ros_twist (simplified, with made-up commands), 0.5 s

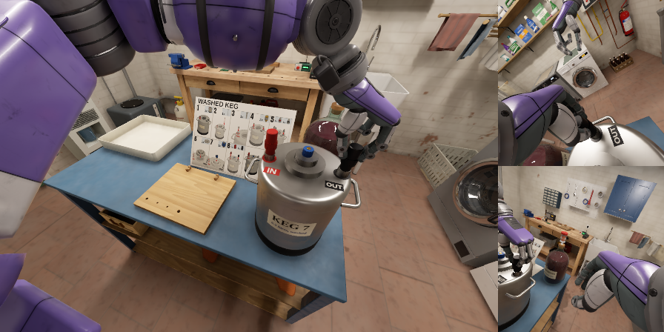R 434 -313 393, 17 32 -93, 97 10 22, 20, tips 15 29 125, 24 64 125, 6 64 125, -10 40 66. L 484 -85 321, 5 -4 -100, -16 99 -4, 16, tips 17 -31 124, 23 -62 125, 6 -62 124, -10 -43 56. Base. Head 18 43. Camera 174 27 523, 70 23 -68, 32 -95 0

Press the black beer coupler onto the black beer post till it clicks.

right_twist: {linear: {x: 0.000, y: 0.000, z: 0.000}, angular: {x: 0.00, y: 0.00, z: 0.00}}
right_gripper: {position: 0.020}
right_thumb: {thumb_x: 0.000, thumb_y: 0.000, thumb_z: 0.000}
right_index: {index_x: 0.000, index_y: 0.000, index_z: 0.000}
right_middle: {middle_x: 0.000, middle_y: 0.000, middle_z: 0.000}
right_ring: {ring_x: 0.000, ring_y: 0.000, ring_z: 0.000}
left_twist: {linear: {x: 0.000, y: 0.001, z: 0.032}, angular: {x: 0.00, y: 0.00, z: 0.00}}
left_gripper: {position: 0.002}
left_thumb: {thumb_x: 0.000, thumb_y: 0.000, thumb_z: 0.000}
left_index: {index_x: 0.000, index_y: 0.000, index_z: 0.000}
left_middle: {middle_x: 0.000, middle_y: 0.000, middle_z: 0.000}
left_ring: {ring_x: 0.000, ring_y: 0.000, ring_z: 0.000}
cmd_vel: {linear: {x: 0.000, y: 0.000}, angular: {z: 0.000}}
head: {pan: 0.00, tilt: 0.00}
